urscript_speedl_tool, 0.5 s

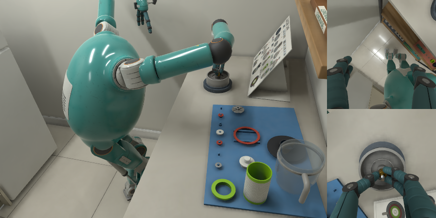R 216 683 1188, 0 100 -1, 53 1 85, 6, tips 0 -12 145, 12 11 146, -12 12 146. L -147 489 1407, 0 100 0, 40 0 -92, 126, tips 0 75 145, 12 -74 147, -12 -74 147. Base. Camera 767, -6 60 80, 100 9 0

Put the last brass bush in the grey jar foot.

speedl(in_tool([0.002, -0.002, 0.001, 0.00, 0.00, 0.00]), a=5) # right
rq_move(255) # right
set_thumb([0.000, 0.000, 0.000]) # right
set_index([0.000, 0.000, 0.000]) # right
set_middle([0.000, 0.000, 0.000]) # right
speedl(in_tool([0.000, 0.000, 0.000, 0.00, 0.00, 0.00]), a=5) # left
rq_move(0) # left
set_thumb([0.000, 0.000, 0.000]) # left
set_index([0.000, 0.000, 0.000]) # left
set_middle([0.000, 0.000, 0.000]) # left
set_base([0.000, 0.000, 0.000])
